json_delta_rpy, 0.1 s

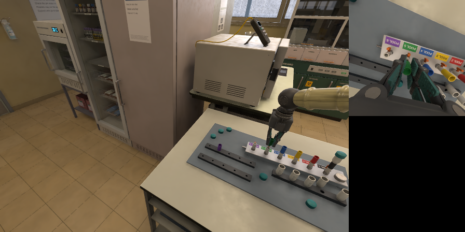R 786 -385 127, 0 0 -100, -37 -93 0, 14. Base. Camera 139 10 672, 82 11 -56, 13 -99 0

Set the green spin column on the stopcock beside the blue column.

{"arm": {"position": {"x": 0.2, "y": -0.2, "z": -0.5}, "grip": 0.07}}
